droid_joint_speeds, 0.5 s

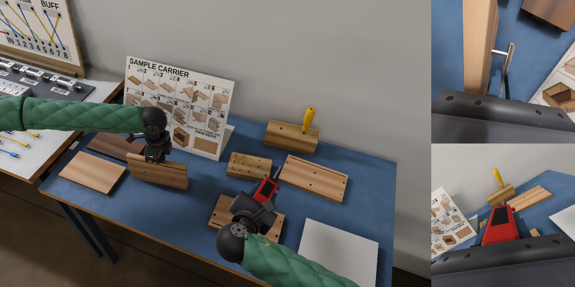R joints 50 51 -82 135 -16 -89 -77, 656 -174 183, 94 -11 -32, -19 -96 -22, 42. L joints 72 47 -93 106 75 -78 158, 712 201 54, -4 -2 -100, 99 13 -4, 11. Torso joints 755. Base. Camera 181 -216 931, 60 24 -76, 37 -93 0

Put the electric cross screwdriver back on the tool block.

[0.16, -0.25, 0.55, -0.48, 1.14, -0.27, 0.20, 0.71, 0.00, 0.00, 0.00, 0.00, 0.00, 0.00, 0.00, 1.00, 0.002, 0.000, 0.000, 0.000]
